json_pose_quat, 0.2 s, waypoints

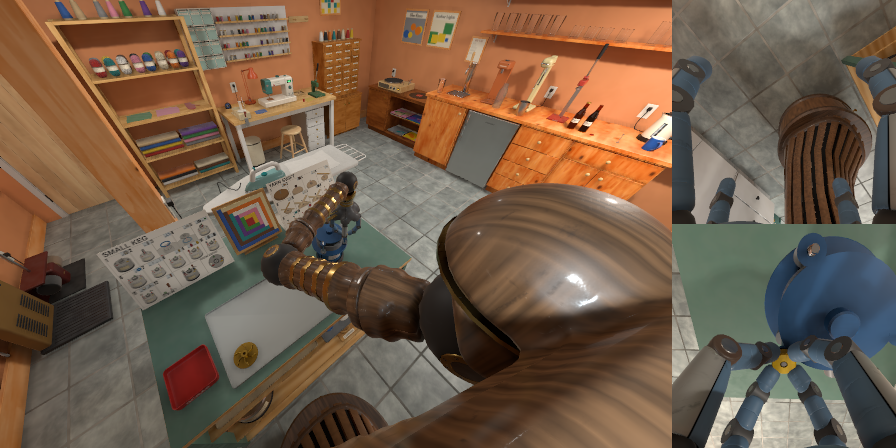R 646 -498 1007, 0 0 -100, 76 -65 0, 20, tips 0 -20 177, 19 0 177, 0 20 177, -20 0 177. L 49 563 866, 0 0 -100, 97 23 0, 195, tips 0 110 179, 110 0 179, 0 -110 179, -110 0 179. Base. Head -36 46. Camera 99 -47 1792, 56 -41 -72, -59 -81 0
{"right": {"position": [0.646, -0.498, 1.007], "rotation": [0.001, 0.907, 0.421, -0.002], "gripper": 0.020, "thumb": [0.000, -0.020, 0.177], "index": [0.019, 0.000, 0.177], "middle": [0.000, 0.020, 0.177], "ring": [-0.020, 0.000, 0.177]}, "left": {"position": [0.049, 0.563, 0.866], "rotation": [0.000, 0.622, 0.783, 0.002], "gripper": 0.195, "thumb": [0.000, 0.110, 0.179], "index": [0.110, 0.000, 0.179], "middle": [0.000, -0.110, 0.179], "ring": [-0.110, 0.000, 0.179]}, "base": [0.000, 0.000, 0.000], "head": [-0.629, 0.800]}

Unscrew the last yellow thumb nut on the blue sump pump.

{"right": {"position": [0.646, -0.499, 1.009], "rotation": [0.001, 0.797, 0.604, -0.002], "gripper": 0.005, "thumb": [0.000, -0.005, 0.169], "index": [-0.003, -0.001, 0.164], "middle": [0.000, -0.003, 0.164], "ring": [0.002, 0.000, 0.164]}, "left": {"position": [0.050, 0.563, 0.866]}}
